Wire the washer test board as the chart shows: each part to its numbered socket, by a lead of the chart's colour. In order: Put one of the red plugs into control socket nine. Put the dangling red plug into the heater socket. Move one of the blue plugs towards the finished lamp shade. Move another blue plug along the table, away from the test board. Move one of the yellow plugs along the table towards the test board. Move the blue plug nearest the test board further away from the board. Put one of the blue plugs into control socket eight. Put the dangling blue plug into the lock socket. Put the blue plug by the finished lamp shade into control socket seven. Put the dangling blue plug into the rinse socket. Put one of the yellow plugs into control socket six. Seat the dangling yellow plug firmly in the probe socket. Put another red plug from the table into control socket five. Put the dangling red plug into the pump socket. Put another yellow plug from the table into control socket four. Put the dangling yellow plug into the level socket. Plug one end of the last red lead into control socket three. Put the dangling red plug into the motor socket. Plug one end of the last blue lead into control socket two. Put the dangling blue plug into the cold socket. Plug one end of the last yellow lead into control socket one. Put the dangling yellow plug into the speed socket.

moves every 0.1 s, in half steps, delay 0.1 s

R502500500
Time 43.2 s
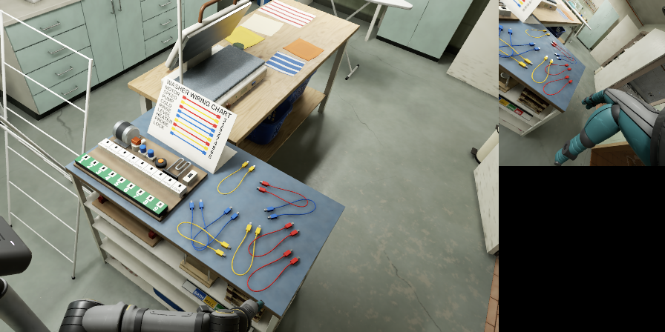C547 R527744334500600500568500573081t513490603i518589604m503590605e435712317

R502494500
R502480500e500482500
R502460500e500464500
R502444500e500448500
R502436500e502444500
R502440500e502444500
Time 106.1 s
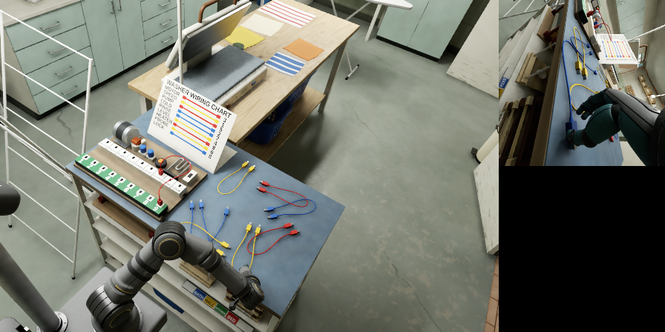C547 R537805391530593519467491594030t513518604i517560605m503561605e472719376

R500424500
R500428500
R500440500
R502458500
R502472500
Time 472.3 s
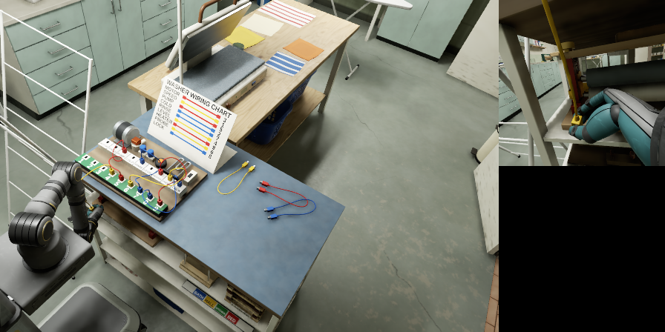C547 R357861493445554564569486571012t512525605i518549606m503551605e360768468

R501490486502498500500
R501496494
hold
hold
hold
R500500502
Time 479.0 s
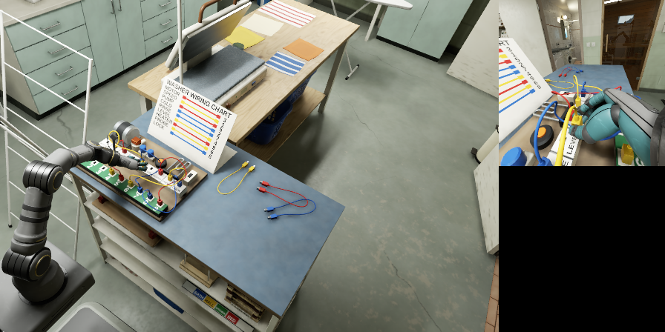C547 R423783501542567561582501442012t513525605i520549606m504551605e374714419

hold
R508506510
R515512519500502500500
R522522531
R526526536500504502500
R524528535500504502500t504519494i497485494m500494497
R521528531
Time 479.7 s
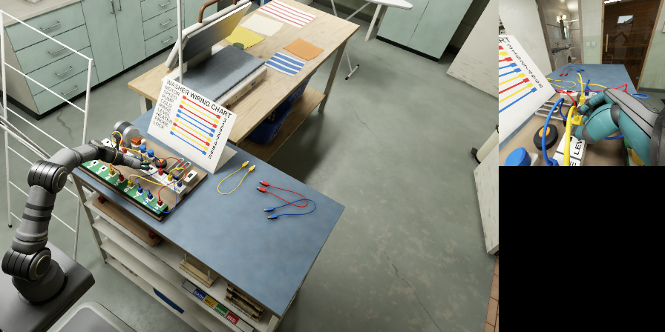C547 R425786505543567561581501441012t513525605i520549606m504551605e375718423

R514526521500502500500
R510524512
R505518505
R502514500
R500510500
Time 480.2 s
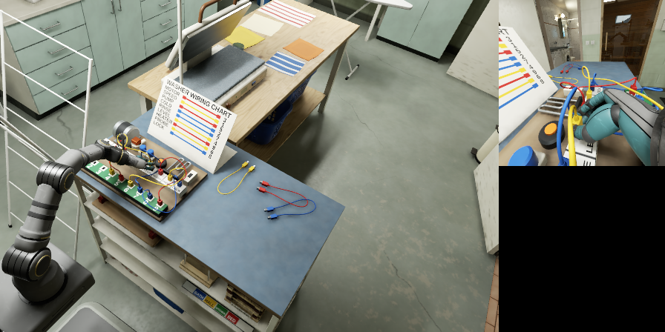C547 R428791510544567560580501440012t513525605i518549606m503550605e377724427

R500508498
hold
hold
hold
R500508502t503523491i498483492m501494497
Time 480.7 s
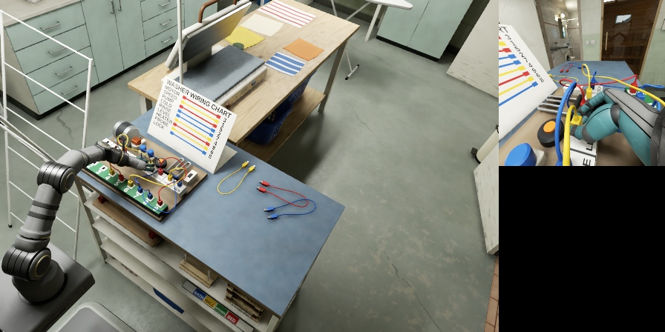C547 R428792509544567560580501440012t514525605i519549606m503550605e377725428

R499516504t504534484i498476488m501490496
R497524504t505536481i498474486m500489495
R495528505t505536481m500489495
R495530505
R495532507
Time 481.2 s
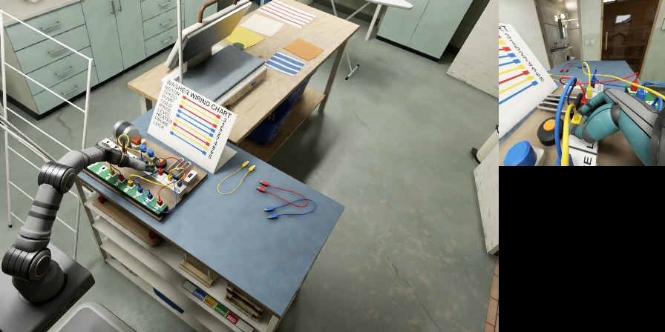C547 R428794510544567560580501440011t513526604i518549606m503550605e377726429

R493530507
hold
R497522506
R499520504
R502516502
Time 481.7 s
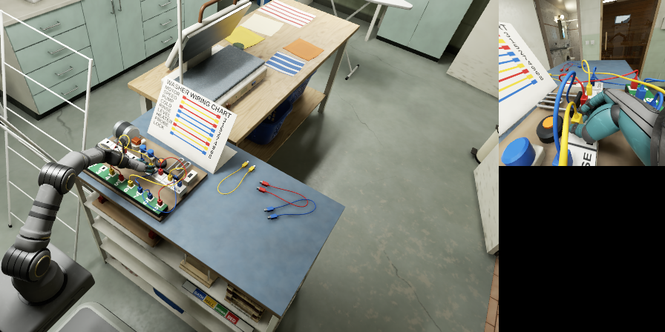C547 R428795510545566560580501440011t514527604i518550606m504551605e377727430

R502510502
R502504500
R502498498
R502498498
R502498498
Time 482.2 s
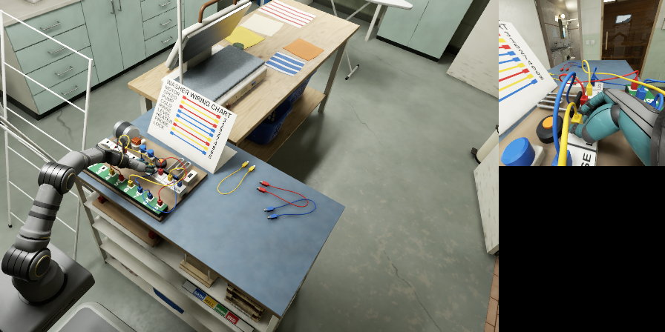C547 R428795510544567560580501440011t514527604i518550606m504551605e377726429

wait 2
Rt503527489i499479491m500490496
Rt501510497i500493498m500497499
Rt500499500i500501500m500501500
Ri500501500
Rt500499500i500502500m500502500
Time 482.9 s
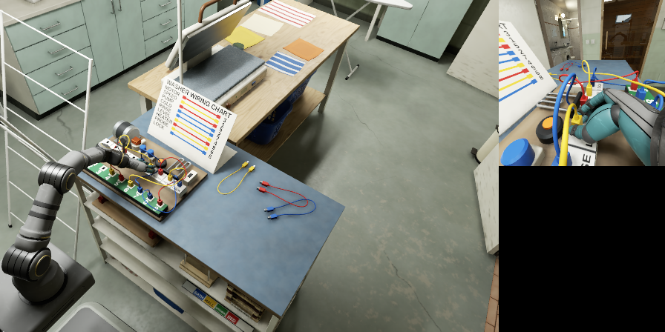C547 R428795509544567560580501440014t513525605i518551607m504552605e377726429

Rt500499500i500502500m500502500
Rt500496499i500507499m500506499
Rt500491500i500510499m500508500
Rt500494500i500507499m500506500
hold
Rt499500500
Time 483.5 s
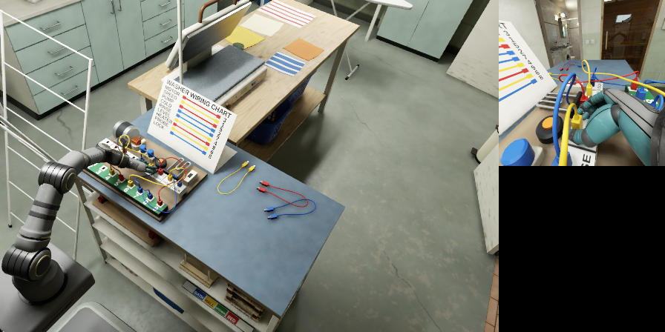C547 R428795509544567560580501440030t513518604i518561606m504560605e377726429

hold
R500498498t500501500
R496492491
R489482482
R483470474m499500500
R478456467
R476438465
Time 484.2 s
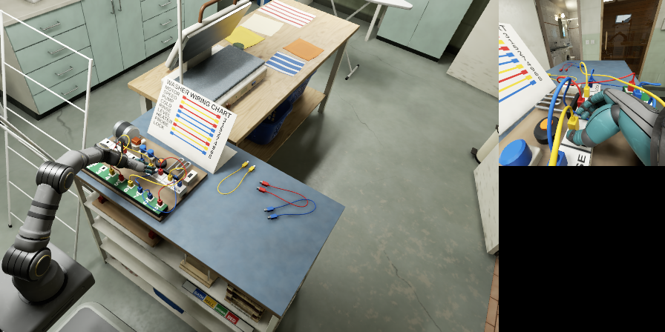C547 R427793507544567560580501440030t513518604i518561605m504561605e376723427

R477420463
R478402465
R480394468498498498500
R485398471497494493500
R490412476495488485500
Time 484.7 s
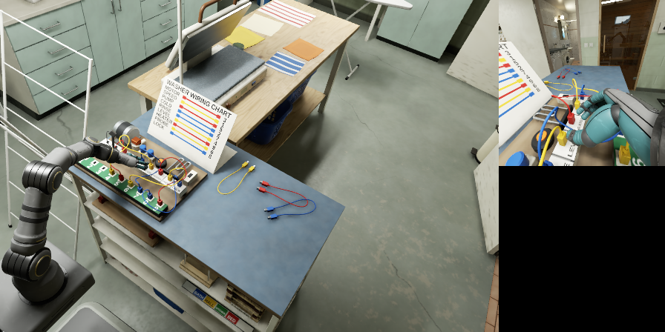C547 R422777501544567560580501440030t513518604i518561605m503561605e373712417

R500438480489478471500
R509462483485468460500
R515484487483460452500
R521496488481454449500
R521502488480450447500
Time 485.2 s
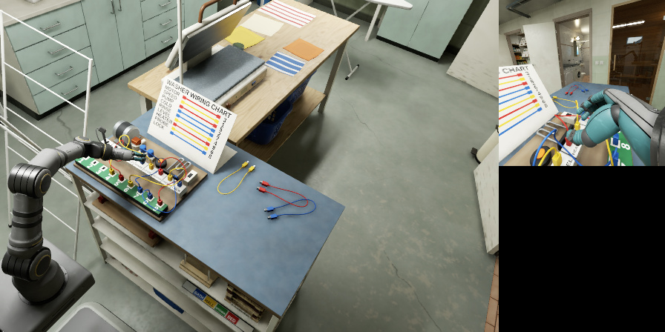C547 R421764497546563563587481455030t513518604i518561605m503561605e371706408

R521502488477448449500
R521504486477446451500
R521504486475446450500
R522504484475446452500
R520504483473444452500
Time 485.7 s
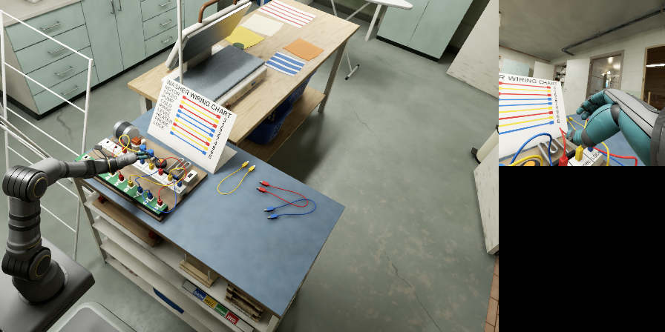C547 R426764494544557570583445492030t513518604i518561605m503561605e371704403

R518504483472444454500
R516504481472444454500
R514504480474446456500
R512504478475448460500
R510504482478456467500
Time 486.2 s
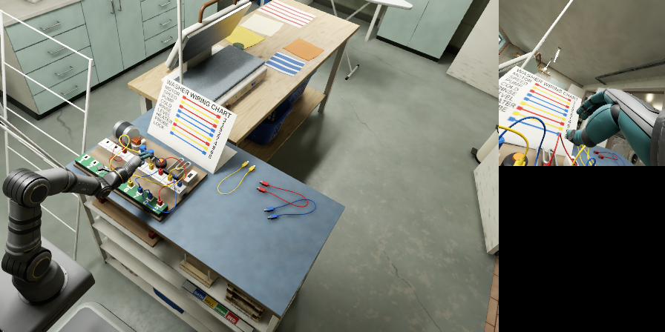C547 R429765491535557574557424532030t513518604i518561605m503561605e374702399

R509502483483466474500
R506500489487476483500
R504500493492484488500
hold
hold
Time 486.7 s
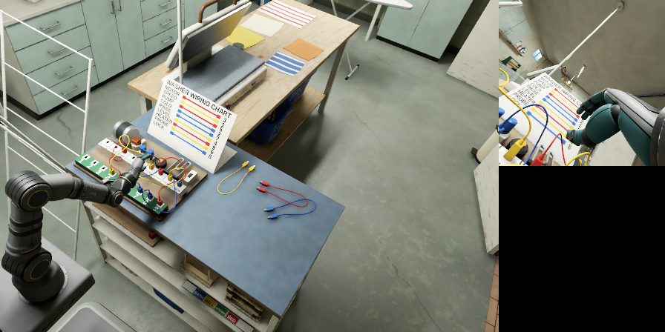C547 R430766488528561574533421552030t513518604i518561605m503561605e377702396

hold
hold
hold
B500497500
B501493500
B502488500
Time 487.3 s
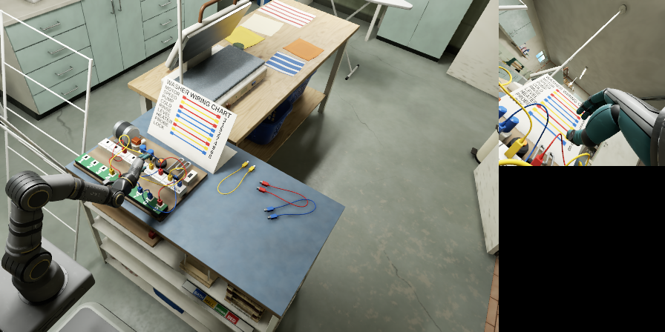C547 R430766487528561574531421553030t513518604i518561605m503561605e377702396

B503483500
B504478500
B505473501
B506468501
B507463501
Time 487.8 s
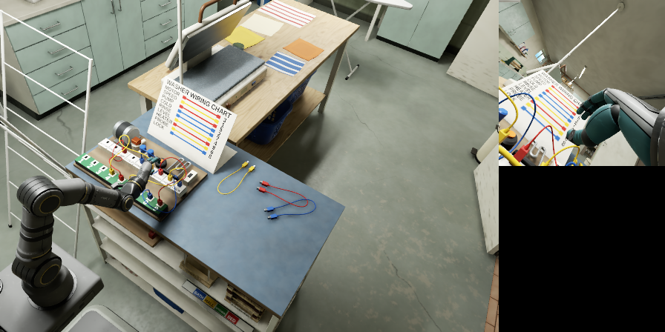C547 R440766484528561574531421553030t513518604i518561605m503561605e386702393

B507459500
B508454500
B509450500
B510446501
B510442501
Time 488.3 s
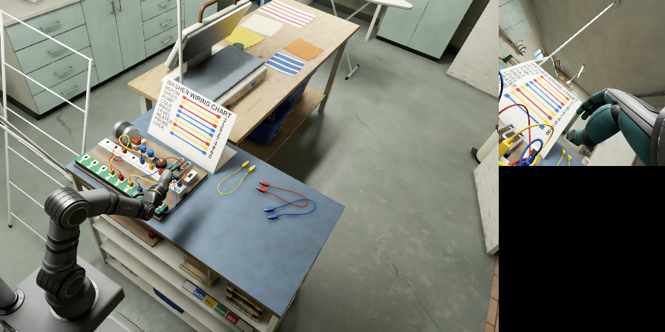C547 R461766475528561574531421553030t513518604i518561605m503561605e406702385

B510439501
B511436501
B512433501
B513430501
B513427501
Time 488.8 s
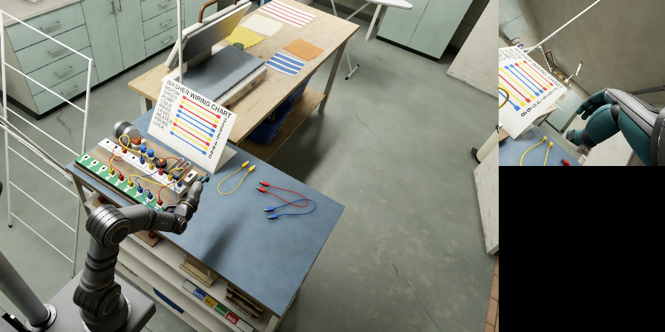C547 R491766464527561574531421553030t513518604i518561605m503561605e435702374

B513425501
B513424501
B514423501
B514421501
B514420501
